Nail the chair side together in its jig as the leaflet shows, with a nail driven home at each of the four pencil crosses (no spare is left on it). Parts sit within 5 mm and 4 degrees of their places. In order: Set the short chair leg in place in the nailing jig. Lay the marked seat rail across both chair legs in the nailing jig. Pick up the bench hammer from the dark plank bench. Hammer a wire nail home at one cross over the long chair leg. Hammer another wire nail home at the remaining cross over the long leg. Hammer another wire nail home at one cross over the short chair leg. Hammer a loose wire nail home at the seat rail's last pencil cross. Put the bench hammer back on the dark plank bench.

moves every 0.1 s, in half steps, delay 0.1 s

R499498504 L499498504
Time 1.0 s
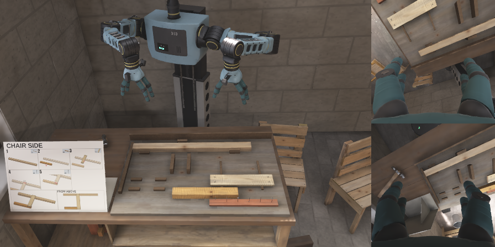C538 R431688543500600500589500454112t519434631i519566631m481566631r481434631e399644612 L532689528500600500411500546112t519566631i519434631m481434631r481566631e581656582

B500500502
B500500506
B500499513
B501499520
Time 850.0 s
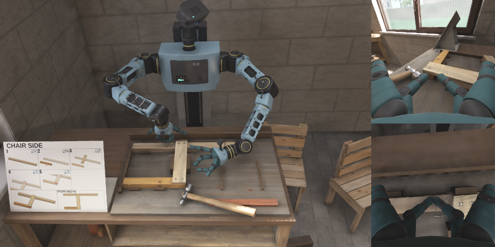C538 R458755545505592538599500487112t518409616i519592615m481507631r481493630e398696575 L493748489406506465465500594112t519591616i519409617m481483632r481517631e579703564

R491496474
R489498470
R488500468
R491500471
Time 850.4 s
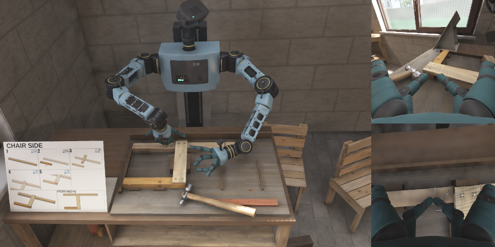C538 R456755539506591541599500487112t518409616i519592615m481507631r481493630e402697573 L493748489406506465465500594112t519591616i519409617m481483632r481517631e579703564

R493504481
R497508492
R498510499
R499508502
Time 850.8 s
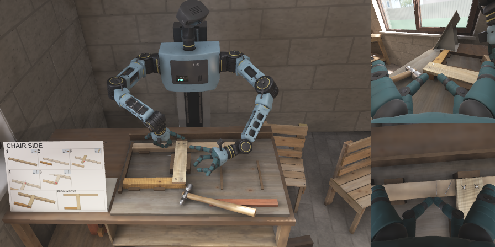C538 R455756536506591541599500487112t518409616i519592615m481507631r481493630e403697573 L493748489406506465465500594112t519591616i519409617m481483632r481517631e579703564

hold
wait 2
R500500503
R500500506
hold
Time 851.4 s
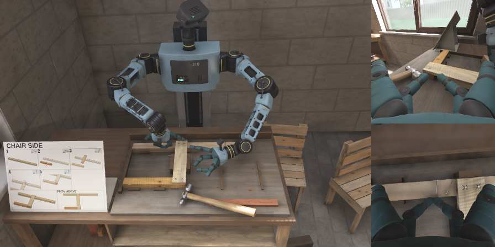C538 R455757536506591540599500487112t518409616i519592615m481507631r481493630e403698573 L493748489406506465465500594112t519591616i519409617m481483632r481517631e579703564

R499498507
R501498508
hold
R502500507
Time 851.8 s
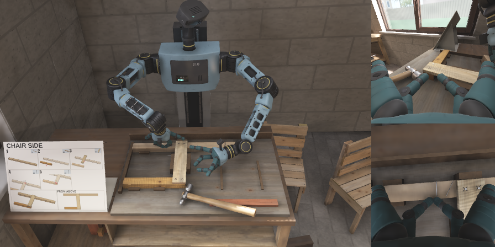C538 R455757537506591540599500487112t518409616i519592615m481507631r481493630e402698573 L493748489406506465465500594112t519591616i519409617m481483632r481517631e579703564

R502500507e504492498
R501500508e500494500
hold
R498500509m500498499
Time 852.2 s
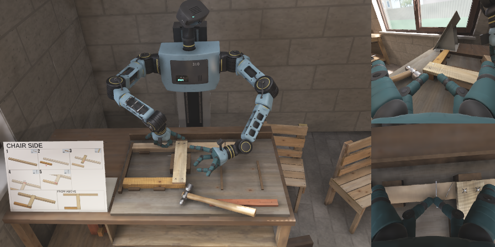C538 R455757538506591540599500487112t518409616i519592615m481507630r481493630e402697573 L493748489406506465465500594112t519591616i519409617m481483632r481517631e579703564

R499500507m500499500
R501500508
hold
R500500506r500501500
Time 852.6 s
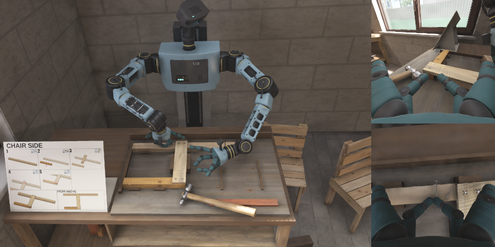C538 R456757539506591540599500487112t518409616i519592615m481507630r481493630e401697573 L493748489406506465465500594112t519591616i519409617m481483632r481517631e579703564

Rm500498499
hold
hold
Rm500499499r500502499
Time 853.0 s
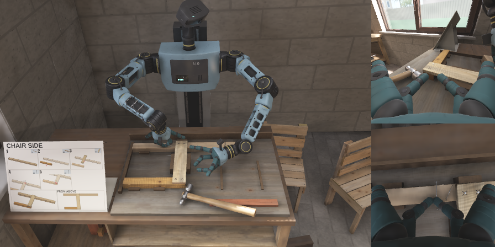C538 R456757539506591540599500487112t518409616i519592615m481507630r481493630e401697574 L493748489406506465465500594112t519591616i519409617m481483632r481517631e579703564

Rr500503499
R499500504m500499500
Rm500499500r500504498
R500498506r500503499
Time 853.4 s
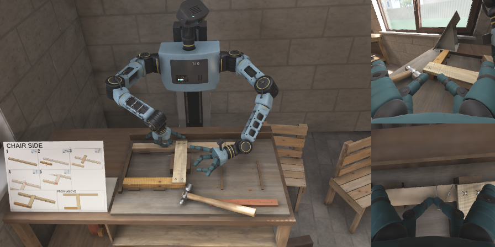C538 R455757539506591540599500487112t518409616i519592615m481507630r481494630e401697574 L493748489406506465465500594112t519591616i519409617m481483632r481517631e579703564

R500500506r500501500
R501500508
Rr500501500
R499500507m500498499r500501500
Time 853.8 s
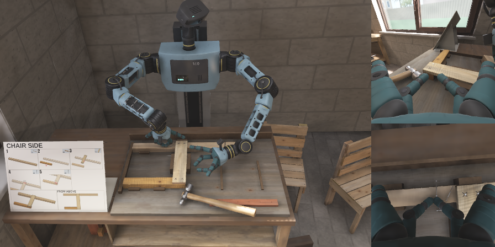C538 R456757540506591540599500487112t518409616i519592615m481507630r481493630e401697574 L493748489406506465465500594112t519591616i519409617m481483632r481517631e579703564

R500500506
R500500506m500499500
R500500506r500501499
R500500506
